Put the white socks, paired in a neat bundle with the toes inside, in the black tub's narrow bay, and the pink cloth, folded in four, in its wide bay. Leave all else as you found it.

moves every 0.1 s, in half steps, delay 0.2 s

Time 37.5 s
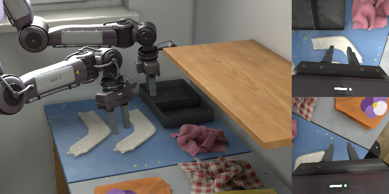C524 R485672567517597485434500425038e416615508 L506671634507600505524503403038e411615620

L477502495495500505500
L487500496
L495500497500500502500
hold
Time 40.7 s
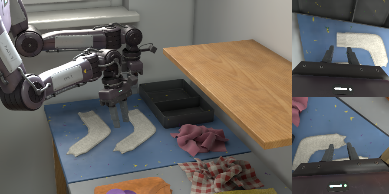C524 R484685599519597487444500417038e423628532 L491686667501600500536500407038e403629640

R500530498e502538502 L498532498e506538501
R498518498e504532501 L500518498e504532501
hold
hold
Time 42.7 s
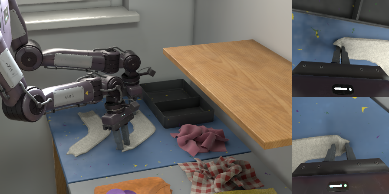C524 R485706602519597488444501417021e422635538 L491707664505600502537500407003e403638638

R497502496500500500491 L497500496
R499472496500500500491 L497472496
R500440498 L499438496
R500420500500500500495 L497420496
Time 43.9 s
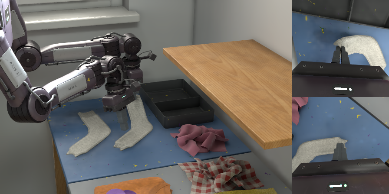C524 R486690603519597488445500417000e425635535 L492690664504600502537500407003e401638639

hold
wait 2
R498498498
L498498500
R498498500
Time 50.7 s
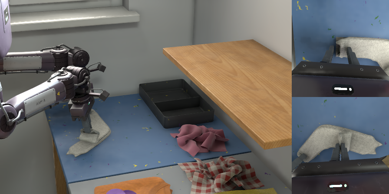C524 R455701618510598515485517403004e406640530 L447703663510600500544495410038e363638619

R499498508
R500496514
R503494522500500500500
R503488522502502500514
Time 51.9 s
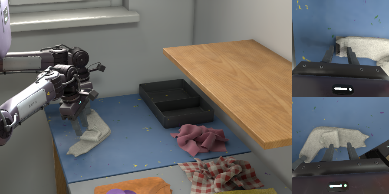C524 R449694606519597513465519408038e405641516 L447703662510600500544495410038e363638619

R484506456476516503500
hold
hold
hold
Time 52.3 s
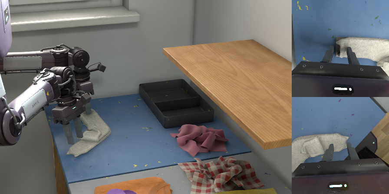C524 R446696594517598492451501413038e411640512 L447703663510600500544495410038e363638619

hold
R500498498
R497512496
R493538493500502500500 L500496500
R491550493 L498506500
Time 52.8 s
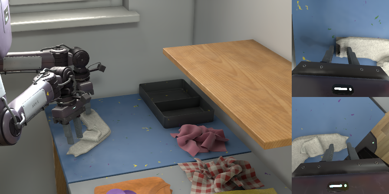C524 R446696594517598492451501413038e411640512 L447703662510600500544495410038e363638619

R494548497 L498526498
R498534500500500500488 L499530496500500500487
R503514504 L503514494
R505508505500500500490 L503508490500500500475
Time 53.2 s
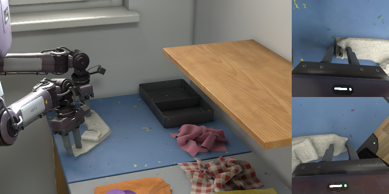C524 R445706594516598491450500413038e410640513 L447706662510600500544495410038e364638619

R505508509 L503508490
R505508509498500500490 L501510492502500502492
R505508507498500500490 L503510492500500502494
R505508505498500500490 L501510492
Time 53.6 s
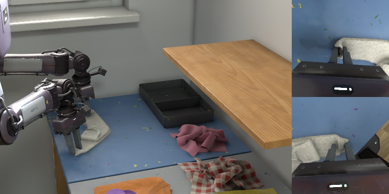C524 R446706595516598492450501413028e410640515 L448706660510599499544495410009e364638619

R502508502498500500490
R502508500498500500490
R499508496498500502492 L499510496500500500500
R502492502508494497491 L499508496
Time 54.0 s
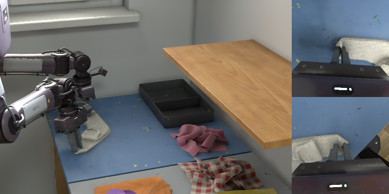C524 R446706597517598491450501413016e410640517 L449706660510600500544495410006e364638620

R506464511523482491493 L497502496
R510440527533476487500e493494449 L497500496
R513436537531476488500
R517456548521476493500
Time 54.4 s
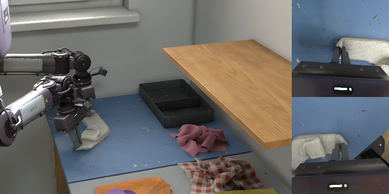C524 R447701599521598504458513410006e409640512 L449706660510600500544495410006e363638620

R521484562510476501495
R521514564501478508500
R520538556494478513500
R512538539491482511514
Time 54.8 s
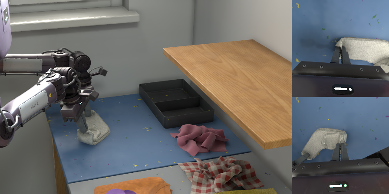C524 R452694611521595521475526407002e407640513 L449706659510600500544496410006e363638620

R505518522
R502504512500498500522
R502498516
R504496526
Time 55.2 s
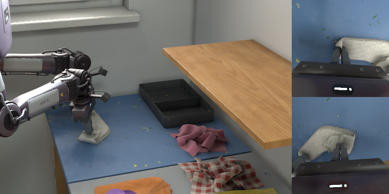C524 R455701618513597518483520404002e407640528 L449706660510600499544495410006e363638620

R505490538
R516470528503496494514
R536440499510490482500
R559434472509486479500
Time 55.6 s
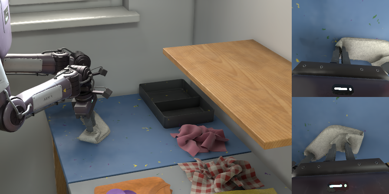C524 R456699625514597519484521404031e409640533 L449706660510600500544495410006e363638620

R577456459501484482500
R591480457494482485500
R595494456490482487500
R595500454490484487500
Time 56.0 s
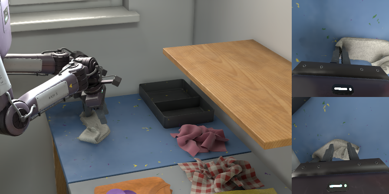C524 R473688618525594524500524403038e415639527 L449706659510600500544495410006e363638620

R593500455494484485500e542488486
R593498455496484484500e546486479
R594498452496484482500
R595498454496484482500
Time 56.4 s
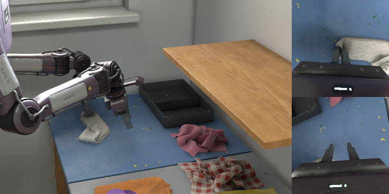C524 R492688609532592522513519403038e421638525 L449706660510600500544495410006e363638620

R595498454496484482500
R593498455496486482500 L499492494
R593500455496486482500 L503474490
R592500453496484482500 L504462487
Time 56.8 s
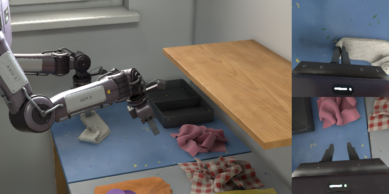C524 R513688599541588523527512405038e431634520 L449706659510600500544495410006e363638620

R592498453496484482500 L504458487
R570496464496490486500 L503468490
R530496484497496492500
R504498497 L498496498
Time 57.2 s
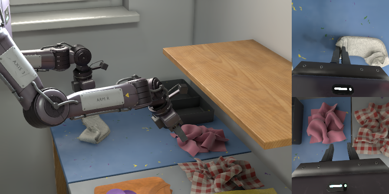C524 R535688588549583524539504408038e442627516 L450698657510600500544496410006e361638621

hold
hold
hold
hold
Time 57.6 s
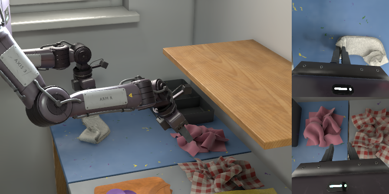C524 R536688588550583524540502408038e442627516 L450697657510600500544495410006e361638621

R498500500
hold
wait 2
L507472481502512502500
L516446459504524501500
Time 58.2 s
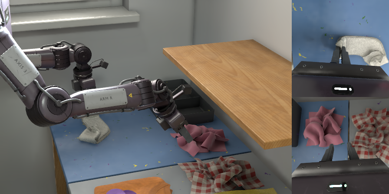C524 R536688588550583524540502408038e442627516 L450697657510600500544495410006e361638621

L519444447502528498500
L520454439499528492500
L518470429497528490500
L513486423497528494500
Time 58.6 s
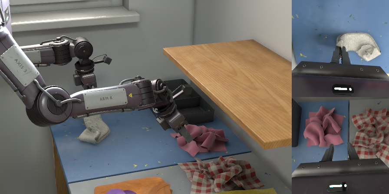C524 R536688588550583524540502408038e442627516 L453689649510600500531497405006e360638626

L507504424498528500500
L502520427499528506500
L498536430501526510500
L493546436504526512500
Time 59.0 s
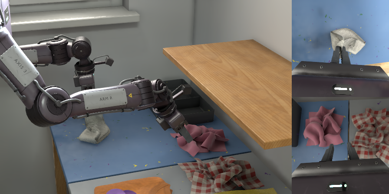C524 R536688588550583524540502408038e442627516 L456686631512599496507495400006e359638628

L490550441507528509500
L490548445507526505507
L491530463504516501500
L493508481500506500517
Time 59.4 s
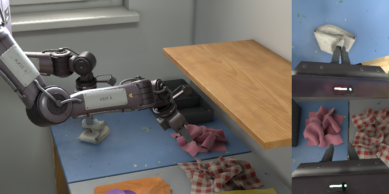C524 R536688588550583524540502408038e442627516 L455695618504600498489498401006e363639634

L496498486
L495494480
L494486471
L494474469500498498540
